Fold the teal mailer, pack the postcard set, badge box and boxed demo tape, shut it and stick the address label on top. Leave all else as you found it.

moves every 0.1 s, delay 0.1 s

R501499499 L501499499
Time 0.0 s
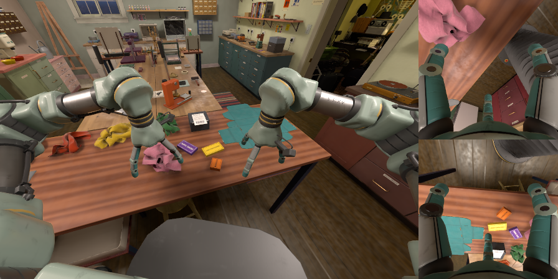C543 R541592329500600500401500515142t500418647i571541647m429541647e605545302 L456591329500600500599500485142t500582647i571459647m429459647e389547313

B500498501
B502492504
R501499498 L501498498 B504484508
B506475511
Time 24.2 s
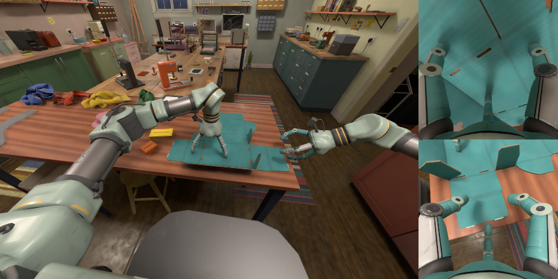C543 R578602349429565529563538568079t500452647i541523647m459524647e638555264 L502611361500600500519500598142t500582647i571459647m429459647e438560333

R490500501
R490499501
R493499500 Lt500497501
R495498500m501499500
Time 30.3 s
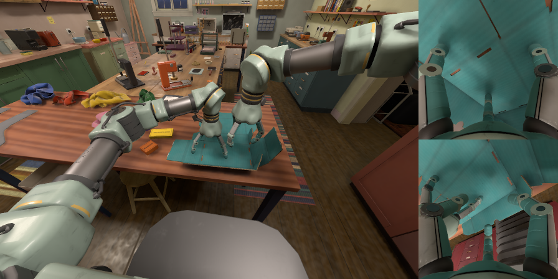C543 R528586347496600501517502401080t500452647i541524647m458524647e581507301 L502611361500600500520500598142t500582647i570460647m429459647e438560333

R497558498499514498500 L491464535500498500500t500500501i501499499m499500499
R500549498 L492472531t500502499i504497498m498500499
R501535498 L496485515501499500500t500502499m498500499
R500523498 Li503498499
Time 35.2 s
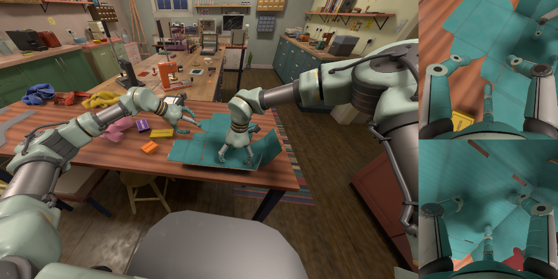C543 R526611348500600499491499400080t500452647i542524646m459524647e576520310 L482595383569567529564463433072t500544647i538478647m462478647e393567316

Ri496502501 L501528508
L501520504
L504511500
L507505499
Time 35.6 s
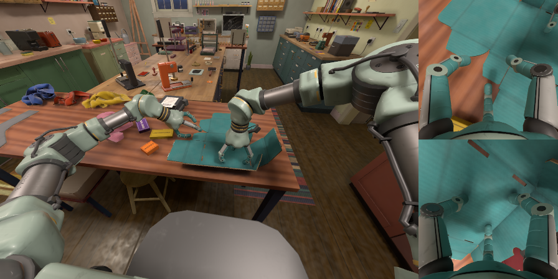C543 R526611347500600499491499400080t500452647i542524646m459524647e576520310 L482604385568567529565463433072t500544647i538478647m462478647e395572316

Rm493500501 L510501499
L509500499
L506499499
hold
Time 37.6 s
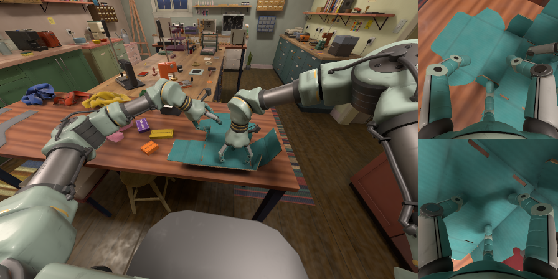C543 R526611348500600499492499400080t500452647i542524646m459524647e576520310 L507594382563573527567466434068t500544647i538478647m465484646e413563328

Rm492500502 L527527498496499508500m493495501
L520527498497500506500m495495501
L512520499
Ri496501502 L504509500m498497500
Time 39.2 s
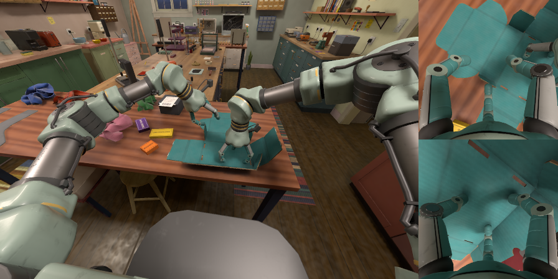C543 R526610347500600499491499400080t500452646i541524646m458524646e576519310 L501585383556579524570470436072t500544647i538478647m461478647e413553328

L500500500
Rt500500501
L499500501
Ri497500502
hold
L500500500
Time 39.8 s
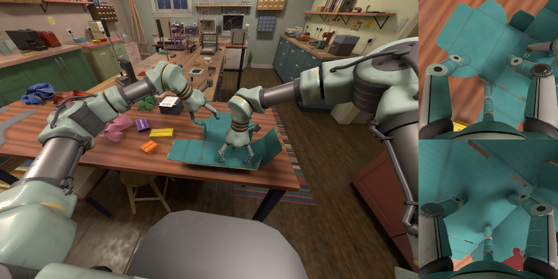C543 R526610347500600499491499400080t500452647i541524646m458524646e576519310 L501585383556579524570470436072t500544647i538478647m461478647e413553328

Rm492501502
hold
L500501499497491501500t500491500i493504500m507504500
L498503498490475502500t500487500i490506500m511506500
Ri498500501 L497505497485461503500t500487500i490506500m511506500
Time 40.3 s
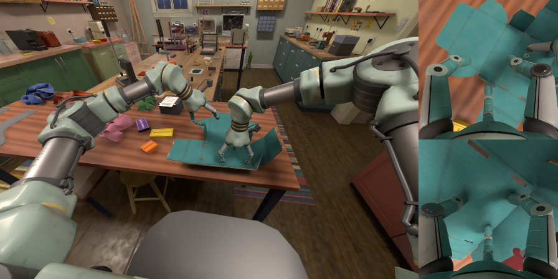C543 R526610347500600499491499400080t500452647i541524647m458524647e576519310 L501585383554580526574469441065t500539647i535480647m464480647e413553328

L497506497482454504500t500493500i494503500m506503500
L497506497482453504500t500496500i495503500m505503500
L497506498482453504500t500496499i497502499m504502499
L497506498482453504500t500492497i491505497m509506497
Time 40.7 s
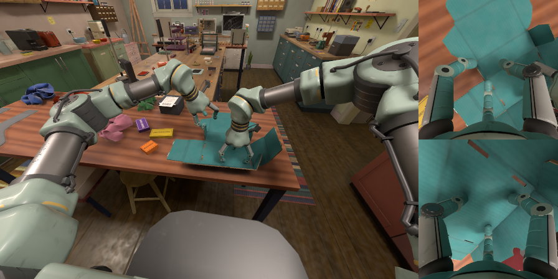C543 R526610348500600499491499400080t500452647i541524646m458524647e576519310 L499587382536588532593465490046t500529647i527484647m473484647e418549330

Rm492500502 L497506498481453504500t500500499i499501500m501501500
L497506498481453504500t500502501m499500501
L496506499482453504500
L497505499486462503500
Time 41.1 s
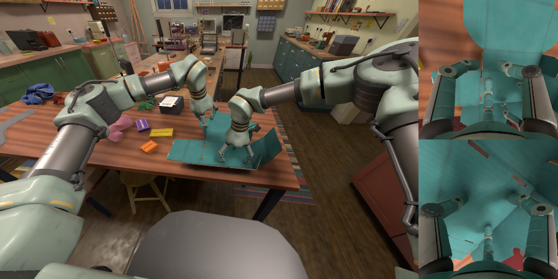C543 R526610347500600499491499400080t500452647i541524646m458524647e576519310 L497590381514596525582475552037t500527646i523487646m477487646e428544332

L498502499492478502500
Rt500500499
Ri498500502
hold
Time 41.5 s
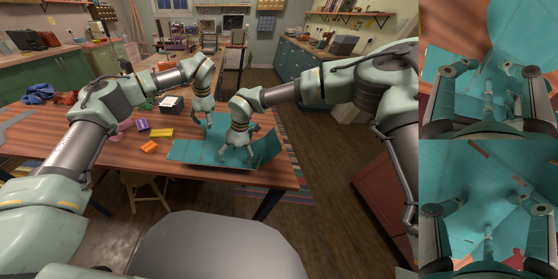C543 R526610347500600499491499400080t500452647i541524646m458524647e576519310 L496591381504599515559485579040t500528647i524486646m476486647e435542333

hold
Rt500500501 L500511500t500494500i496502500m505502500
Rm492501501 L500521500
L500526500499500500500t500494500i496502500m505503500
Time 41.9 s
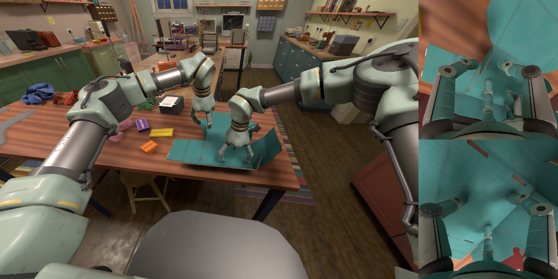C543 R526610347500600499491499400080t500452646i541524646m458524647e576519310 L496593381504599516560485579035t500525647i523487647m478487647e435544333

L499521501t500494500i496502500m505503500e500519501
L500514501t500494500i496502500m505503500
L500510500t500494500i496502500m505503500
Ri499501501 Lt500494500i496503500m505503500
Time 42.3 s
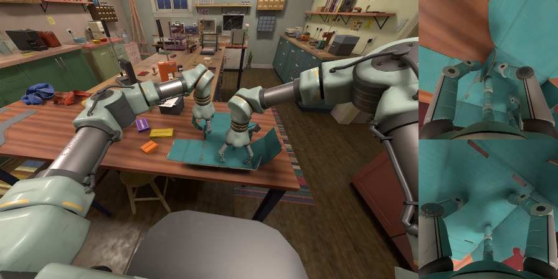C543 R526611347500600499491499400080t500452647i541524647m458524646e576519310 L496600381504599515560486579024t500518647i519489647m483490647e435549334

Lt500494500i496503500m505503500
Lt500494500i496503500m505503500
Ri499500502 Lt500494500i495502500m505503500
Lt500494499i495502500m506503499
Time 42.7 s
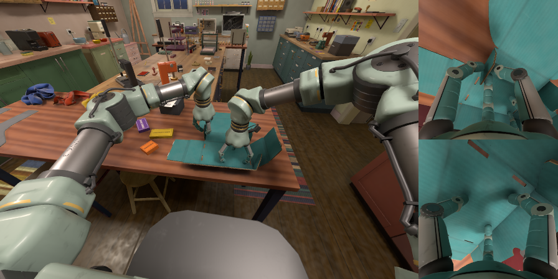C543 R526611347500600499491499400080t500452647i541524646m458524646e576519310 L496602381504599515560486579011t500511647i514492647m488493647e435550334

Lt500495499i495502500m506503499
L499499499t500498499i499501499m502501499
L499498497t500495497i494504496m506504496
L499496493t500491495i489507493m511507493
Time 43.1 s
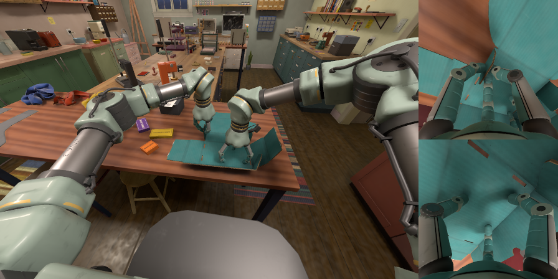C543 R526611347500600499491499400080t500452647i541524646m458524646e576519310 L496602381504599515560486579003t500507647i512494647m493495647e435550334

L499495489t500489494i486508492m514508491
L498494485t500489494i486507492m513508491
L498495481
Rt500499500 L498497478i486506492
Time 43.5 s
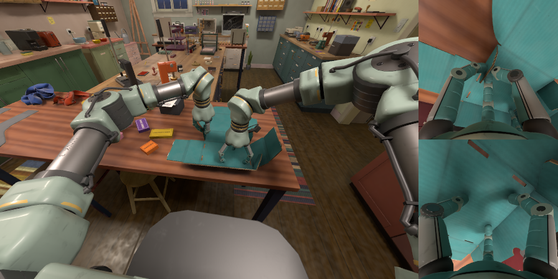C543 R526611347500600499491499400080t500452647i541524646m458524646e576519310 L495601377504599515560485579000t500506646i511496646m494497646e432549333

Ri499500502m492500502 L498500477
L498503477
Rt500500501i499498501m497499501 L499506478499499500500
Rt500505500i494495500m507495500 L502509479499494499500
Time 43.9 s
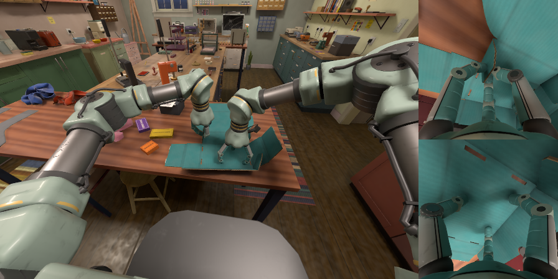C543 R526611347500600499491499400085t500452646i542526647m452528647e576519310 L495600370504599516560485579000t500506647i511496646m494498646e429549332

Rt500510499i486491498m516490499 L505513480498488498500
Rt500515497i479488496m523486497 L507519483497483497500i486503493
Rt500512498i482489497m520488498 L507523486497482497500
Rt500504500i492495500m516490499 L507526491497487498500i484502493
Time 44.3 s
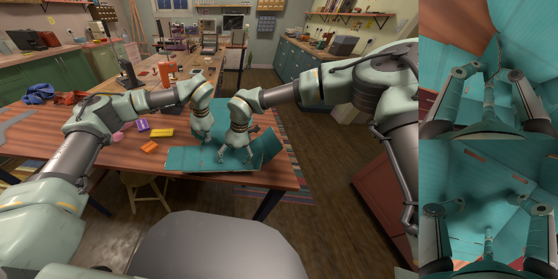C543 R526611347499600500491500400068t500461645i531518644m456526645e576520310 L496603364505599516546483587002t500507647i513498645m494498646e427554333

Rt500497501i504502502m510493500 L505525494498493499500
Rt500494501i509505502m505496501 L504524496i483504493
Rt500493502i510506503m502498502 L504523497t500491495i484503494m509507494
Rt500493502i511507503m500499502 L503514500t500491495i490504495
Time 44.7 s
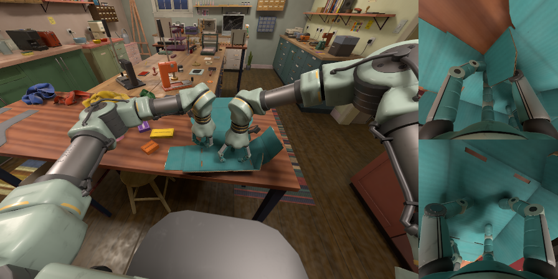C543 R526611348498600501491501400059t500462644i526515643m462522644e577520310 L496609362504599515538485591000t500505646i509497644m496495645e428557333

Rt500492502i511507503m500500502 L501508501t500490495i489505494m509509494
Ri511507503m499500502 Lm510509494
Rt500492502i511507503m499501502
Rm498501502
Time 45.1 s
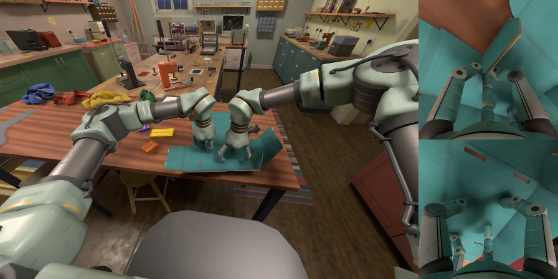C543 R526611348498600501491501400061t500462645i530516644m462522645e577520311 L497611362505599515537484591000t500505646i509497644m497495644e428559333

Rt500492502
Ri510506503m498502502 L501507501
R504505499t500486503i514509504m493504503 L501502501t500496496i493502496m504506496
R504495499t500472504i525515505m481511504 L501494501t500509499i504496500m492499500
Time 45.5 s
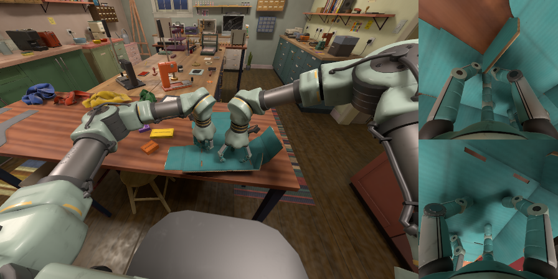C543 R526611348499600500491500400066t500459646i533519645m461522645e576520310 L497611362505599515537485591000t500505646i509497644m497495644e428559333

R501489496499497499500t500464502i535520503m473516502 L501484499t500516500i514490502m481493502
R496487492500493499500t500474499i530517500m476514500 L501474495t500520501i515489502m481491502
R492487489501491500500t500486498i521512496m485509498 L501469492t500515501i512492502
R491491489501492500500t500492498i508505497m493504498 L500469491t500508501
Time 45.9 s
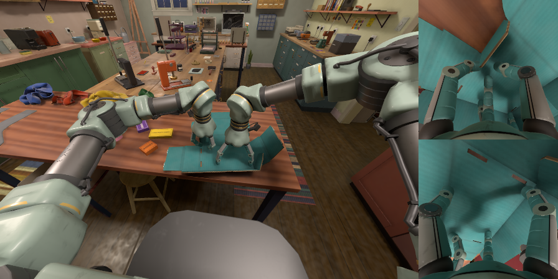C543 R525608345500600499496499400134t500424648i565537648m435537648e575517307 L497605360505599514538485591031t500523646i521488646m480489646e427555331

R494497493500494500500i502502499 L500470494
R498502498500497500500i499500500 L500472498
R500507500t500501500 L500476503500501500500
R501509500 L500480507500503501500
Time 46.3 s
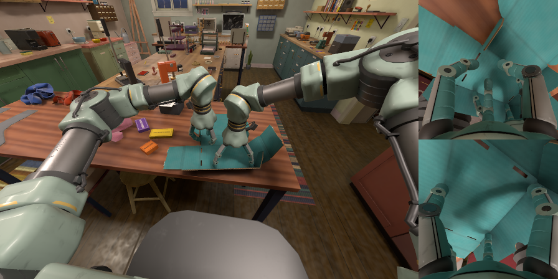C543 R523607344500600500503500400142t500418646i570541646m431540647e575516308 L497595360505599515538485591040t500528647i524486646m476486646e427548331

R500511499 L500486510500504501500
R500512498 L500492513500505501500
R500510499500502500500 L500497514501506501500
R501505501500505500500 L499499515501507501500
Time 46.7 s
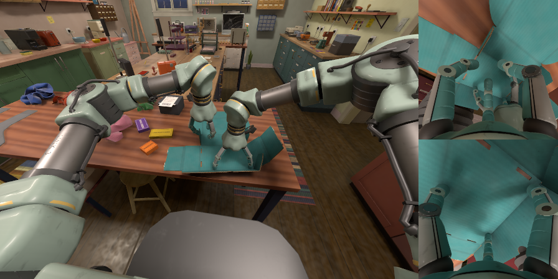C543 R523611344500600500503500400142t500420647i570540646m431540646e574518309 L497590364505599514543485589040t500528647i524486646m476486646e428544331

R502504502500508500500 L499500515501507501500
R502503504500510500500 L499500516500506501500
R502503504499511500500i497501501 L500499515500506501500
R502503503499510500500m501497501 L500499515501506501500
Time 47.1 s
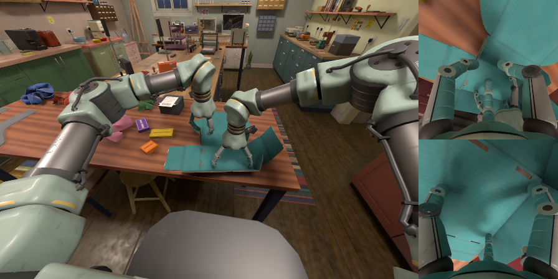C543 R523611345500600500494500400142t500420646i572539646m430542646e574519309 L496591370504599514550485585040t500528647i524486646m476486646e430543332

R502504501500508500500i496501501 L500499514501507501500
R502506499i496502501m502496501 L500499514501507501500
R502507499i495502501m502496502 L500498514500506500500
Rm502495502 L500499514500506500500
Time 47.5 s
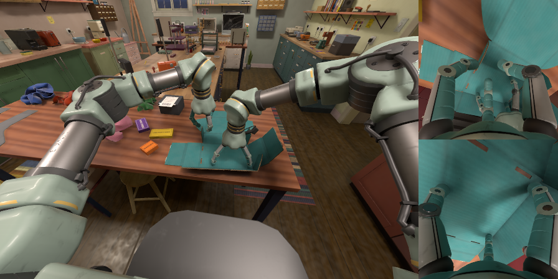C543 R523611346500600501488501401142t500420646i572539646m430542645e574519309 L496591375505599515558485580040t500528647i524486646m476486646e433542332

Ri494503502 L500499510
Ri493503502m502494503 L500500505501502501500
hold
Ri493503502m503493503
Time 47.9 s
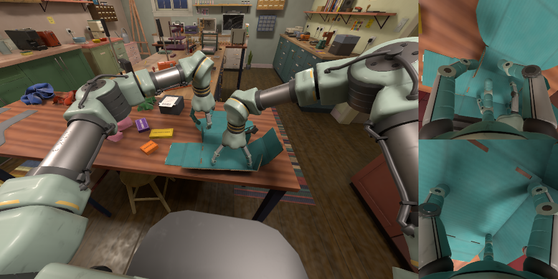C543 R523611346500600500488500401142t500420647i571539646m429542646e574519310 L496591379505599515561485578040t500528647i524486646m476486646e434541332

Ri492503502m503493502
Rm504492502
hold
Ri491503502m504492502
Rm505492502 L501498499
hold
Rt500501501i490504502m506492502
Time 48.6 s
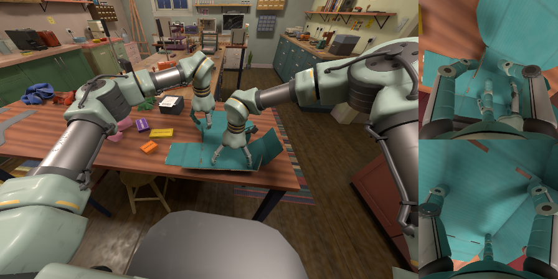C543 R523611346500600500488500401142t500420646i571539646m429541646e574519310 L496591379505599515561485578040t500528647i524486646m476486646e434541332

hold
Rm506492503
hold
R501505498i489504502m507493503 L498501496500499500500t500495500i496502500m504502500e500505501
R501500498 L492504489500494500500e491509500
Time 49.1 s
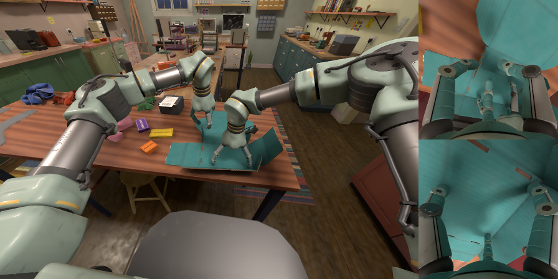C543 R523611347500600501488501401142t500420647i571540646m429540646e574519310 L496590379505599515561485578038t500527647i523486646m476486646e434541332

R501497497499501500500i489504502m507493503 L489509486499492500500t500495500i496502500m504502500
R500496496499496500500 L492515489500493499500t500495500i496503500m504502500
R499499495500493500500t500500499m505497502 L496520494500497500500t500495500i496503500m504502500
R499503496t500499499i497503500m503500501 L500520497t500495500i496503500m504502500
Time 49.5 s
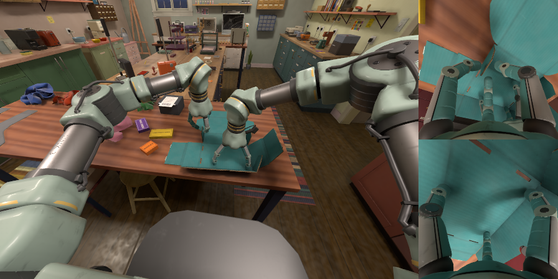C543 R523611345500600499491500400137t500421647i561544648m434534648e574519309 L493595375504599515554485583028t500521647i519489647m481489646e430545331

R500508497i506497499m501501501 L501516498t500495500i496502500m504502500
R501512498500499500500i507498499m500503501 L501510499t500495500i496502500m504502500
R501514497i508497499m499504500 L500506499t500495500i496502500m504503500
R501514497i506498499m499505499 L500502500t500495500i496502500m504503500
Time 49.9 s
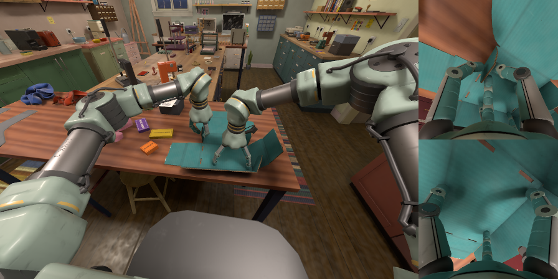C543 R523611346499600499494499400139t500420646i564544647m434533649e575520310 L493601375503599515554486583017t500514647i515492647m485491647e430549332

Ri506497499m499506499 Lt500495500i496503500m504503500
Ri506496499m499506499 Lt500495500i496503500m504502500
Ri505495499m499507499 Lt500495500i495503500m504502500
Rt500501501i504494500m499506499 L501498498t500495500i499500500m505502500
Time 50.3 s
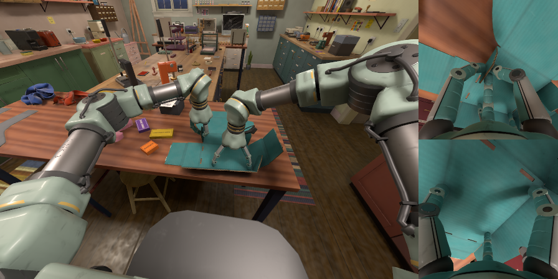C543 R523612346499600500494500400142t500419646i570543645m431539647e574520310 L493601375503599515555485583006t500509647i511494647m490494647e430549333

Rt500502501 L500498496i500500499m505503500
Ri503494501 L500497492m505503500
Ri502493501 L500496489t500494497i492504497m504503497
L500496485t500489494i486508493m510506493
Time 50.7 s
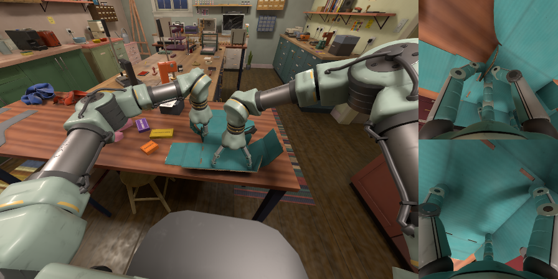C543 R523612346499600500494500400142t500419646i571542646m430541646e574520310 L493601374504599515555485582003t500507648i512494647m493496648e429549332

Rt500503501 L500497483t500485491i480511489m515509488
Ri501492501 L500499481i481510488m515509489
Rm501501500 L500501480
Ri500491502 L500504478
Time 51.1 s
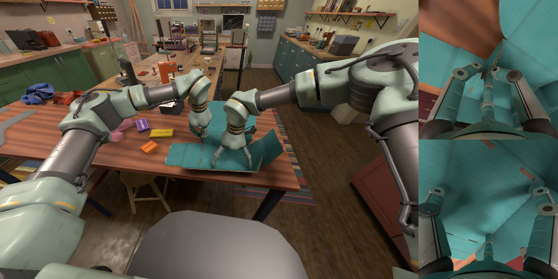C543 R523612346499600501494501400142t500420646i572542645m431542646e574520310 L493600367504599516554485582000t500506647i511497647m495497646e426549332

Rt500502501i499491502m500499500 L501507478499498500500
L504511479498491499500
Ri498491502m500498500 L506514482498485498500
Rm500497500 L508518485498482497500
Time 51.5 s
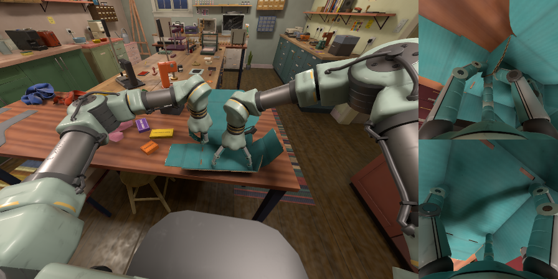C543 R523612346500600501494501400142t500420646i572541646m431542646e574520310 L493602362504599516549484586000t500506647i511498647m495496646e424551331

Ri497491503m500497501 L507521489498483497500
L505523494498488498500
Ri496491503m500497502 L503523498
L501522501
